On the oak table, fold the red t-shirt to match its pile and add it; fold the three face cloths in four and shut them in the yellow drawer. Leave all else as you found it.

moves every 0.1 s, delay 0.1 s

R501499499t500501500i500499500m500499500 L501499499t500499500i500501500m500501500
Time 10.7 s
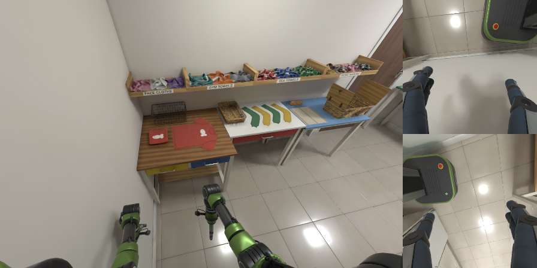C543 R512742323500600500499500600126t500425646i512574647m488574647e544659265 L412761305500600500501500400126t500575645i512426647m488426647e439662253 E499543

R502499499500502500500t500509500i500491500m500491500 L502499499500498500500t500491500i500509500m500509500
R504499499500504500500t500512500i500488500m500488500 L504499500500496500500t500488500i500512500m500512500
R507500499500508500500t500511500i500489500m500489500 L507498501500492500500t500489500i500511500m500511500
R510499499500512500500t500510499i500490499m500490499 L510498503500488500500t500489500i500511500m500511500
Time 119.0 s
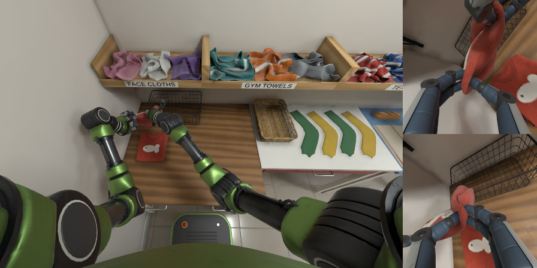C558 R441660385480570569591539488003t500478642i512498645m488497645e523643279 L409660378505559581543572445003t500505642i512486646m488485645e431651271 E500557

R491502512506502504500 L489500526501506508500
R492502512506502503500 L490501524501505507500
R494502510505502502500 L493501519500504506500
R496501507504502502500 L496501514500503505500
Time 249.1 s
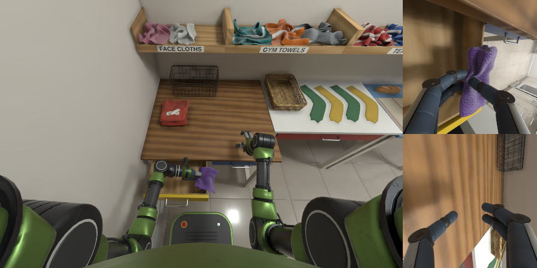C558 R563692362492562578502422562044t500469646i512530647m488530647e555657245 L496721316557582505582443493001t500505643i512487646m488485643e444657233 E500557

L480510500501500503500
L480511499501500503500
L481511499501500504500
L481512500501499504500
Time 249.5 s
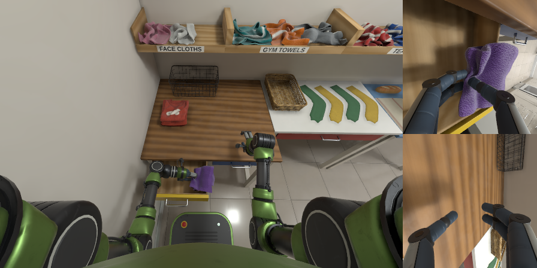C558 R563692362492562578502422562044t500469646i512530647m488530647e555657245 L488725316555583506584445493001t500505643i512487646m488485643e445657234 E500557

L481513500501499505500
L481513500501499505500
L481512499501500505500
L481512499501500504500
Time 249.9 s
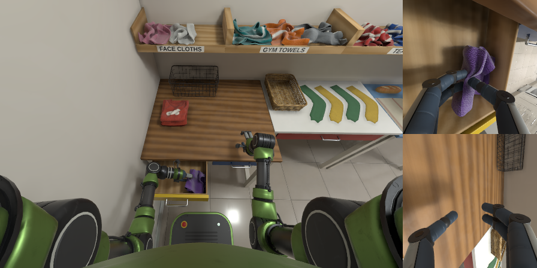C558 R563692362492562578502422562044t500469646i512530647m488530647e555657245 L482730316550586507586450493001t500505643i512487646m488485643e445657234 E500557

L480512499501500505500
L480511499501500505500
L481511500501499506500
L482510500501499505500
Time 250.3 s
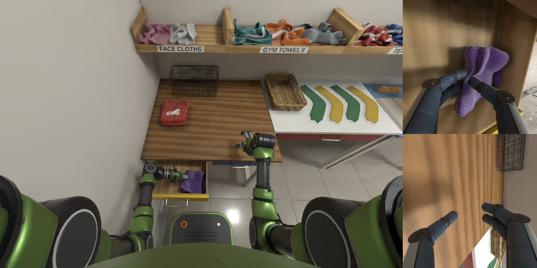C558 R563692362492562578502422562044t500469646i512530647m488530647e555657245 L475734316545589508589455492001t500504643i512487647m488485644e446657235 E500557

L484509499501499505500
L486507499501500504500
L490505499501500503500
L494503500500500502500
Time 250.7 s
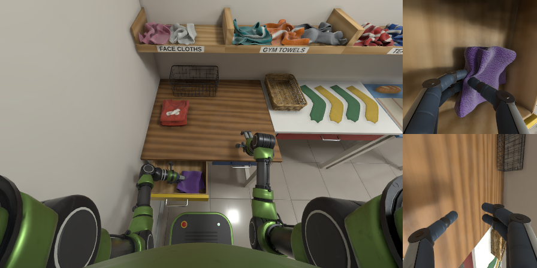C558 R563692362492562578502422562044t500469646i512530647m488530647e555657245 L469738316540591510591460492001t500504643i512487647m488485644e446657236 E500557

L497501500
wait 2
L500499499
hold
Lt500486491i500518492m500509497
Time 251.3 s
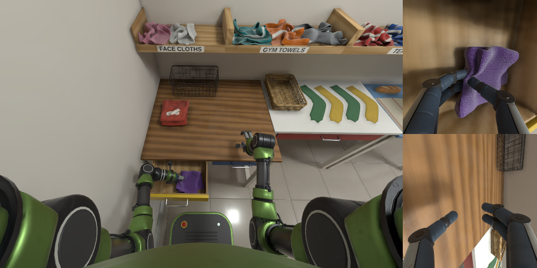C558 R563692362492562578502422562044t500469646i512530647m488530647e555657245 L468738316539591510592461493001t500504643i512487647m488485644e446657236 E500557

Lt500505500i500502498m500499501
Lt500519503i500491500m500492503
Lt500521503i500488500m500490503
Lt500520502i500488500
Lt500509501i500494500m500496501
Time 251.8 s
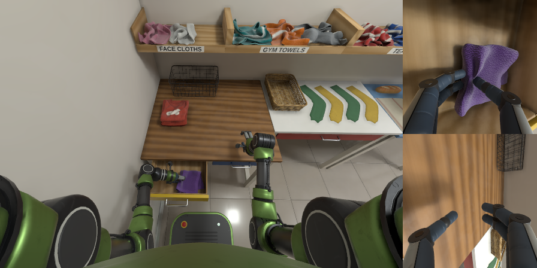C558 R563692362492562578502422562044t500469646i512530647m488530647e555657245 L468738316539591509592461493020t500518645i512481646m488480646e446657236 E500557

Lt500502500m500499500
Lt500498500i500501500
hold
L499499499
L498498499
L497498500
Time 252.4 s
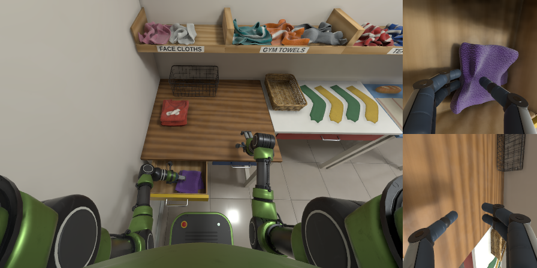C558 R563692362492562578502422562044t500469646i512530647m488530647e555657245 L468738316539591509592461493033t500526646i512476646m488476647e446657236 E500557

L497498500
L497498500
L497498499
L497498499
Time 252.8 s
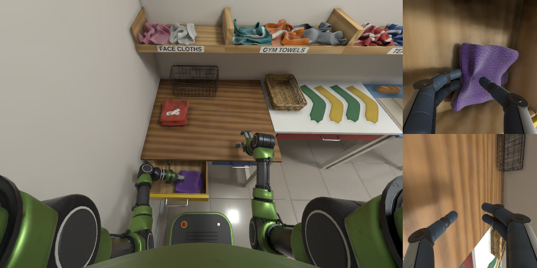C558 R563692362492562578502422562044t500469646i512530647m488530647e555657245 L467738317539591509592461493032t500526646i512476646m488476647e446657236 E500557

L497497499
L496497499
L495496499
L494496499
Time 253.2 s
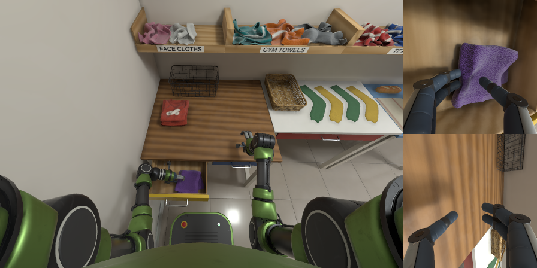C558 R563692362492562578502422562044t500469646i512530647m488530647e555657245 L466737317539591510592461493032t500526646i512476646m488476647e446657236 E500557

L496496499
hold
hold
hold
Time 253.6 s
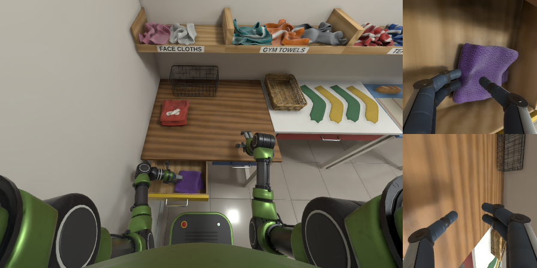C558 R563692362492562578502422562044t500469646i512530647m488530647e555657245 L464736316539591509592461493032t500526646i512476646m488476647e447657236 E500557

L497495500501500502500
L494490500501500503500
L491483500500499505500
L490477499500499506500
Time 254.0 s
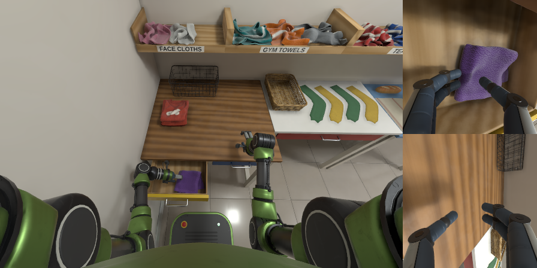C558 R563692362492562578502422562044t500469646i512530647m488530647e555657245 L463734317537592510593464492032t500526646i512476646m488476647e447657235 E500557

L490472499501499508500
L491468500502499509500
L492466501502499509500
L493465502503498508500
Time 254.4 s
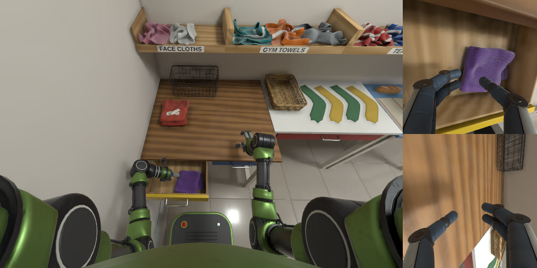C558 R563692362492562578502422562044t500469646i512530647m488530647e555657245 L459724317528595512596473493032t500526646i512476646m488476647e448656231 E500557

L494465503503498508500
L495465504504499508500
L496466505503499508500
L497470505503499507500
